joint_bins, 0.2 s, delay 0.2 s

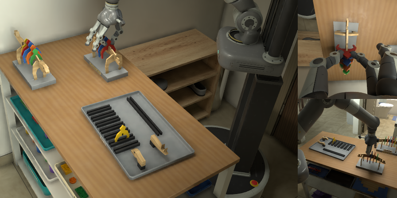R joints -2 39 -2 88 -11 59 -59, 684 20 168, 4 4 -100, 75 66 6, 16, tips 0 -22 175, 30 94 176, 0 17 177, -30 98 176. Torso joints 789. Camera 418 1649 1127, 2 -79 -62, -99 -10 9

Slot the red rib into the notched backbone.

128 129 128 127 128 128 128 3 128 128 128 128 128 128 128 128 128 128 128 128 128
